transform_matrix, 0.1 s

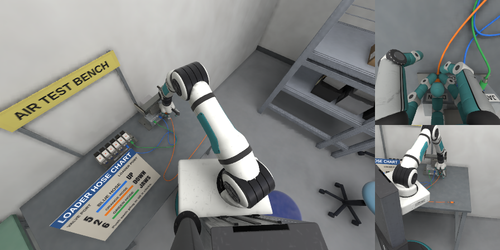R 598 309 905, 6 7 -100, 10 99 7, 44, tips 0 -59 146, 21 -7 147, 8 7 148, 12 -17 93, -8 -5 147. Base. Camera 9 186 1797, 48 -2 -88, -4 -100 0
matrix: -0.993 0.101 0.062 0.598 0.105 0.992 0.067 0.309 -0.055 0.073 -0.996 0.905; gripper: 0.044; thumb: 0.000 -0.059 0.146; index: 0.021 -0.007 0.147; middle: 0.008 0.007 0.148; ring: 0.012 -0.017 0.093; little: -0.008 -0.005 0.147
base: 0.000 0.000 0.000

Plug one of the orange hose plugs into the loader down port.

matrix: -0.991 0.097 0.097 0.599 0.107 0.989 0.099 0.310 -0.086 0.108 -0.990 0.908; gripper: 0.029; thumb: 0.000 -0.060 0.146; index: 0.021 -0.007 0.146; middle: -0.002 -0.001 0.142; ring: 0.012 -0.017 0.094; little: 0.001 0.004 0.141
